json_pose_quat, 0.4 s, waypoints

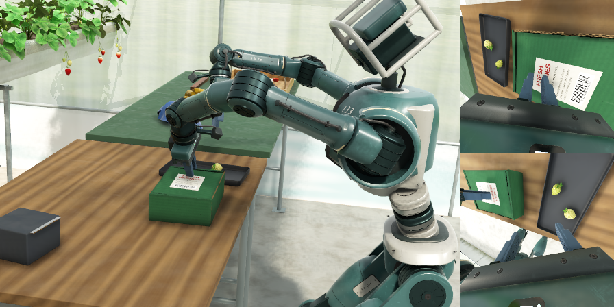R 503 -262 182, -8 44 -89, 32 -84 -44, 72. L 525 -14 99, -4 -51 -86, 7 86 -51, 16. Base. Camera 150 1633 643, 15 -95 -28, -98 -18 5
{"right": {"position": [0.503, -0.262, 0.182], "rotation": [0.231, -0.958, -0.168, 0.003], "gripper": 0.072}, "left": {"position": [0.525, -0.014, 0.099], "rotation": [0.010, -0.041, -0.964, 0.264], "gripper": 0.016}, "base": [0.000, 0.000, 0.000]}

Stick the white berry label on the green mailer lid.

{"right": {"position": [0.503, -0.261, 0.182]}, "left": {"position": [0.524, 0.013, 0.088], "rotation": [0.009, -0.040, -0.963, 0.265]}}
